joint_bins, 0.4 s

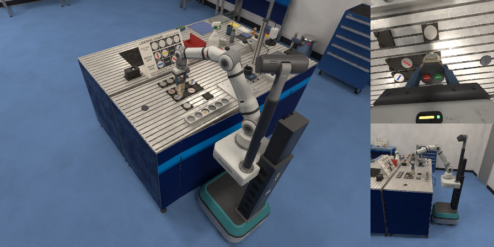R joints -12 31 82 0 67 12, 643 125 1063, 0 1 -100, 1 100 1, 54. Torso joints 500. Base. Camera -477 921 2071, 55 -42 -72, -58 -82 3

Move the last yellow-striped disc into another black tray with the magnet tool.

134 80 196 129 109 154 102 128 128 128 128
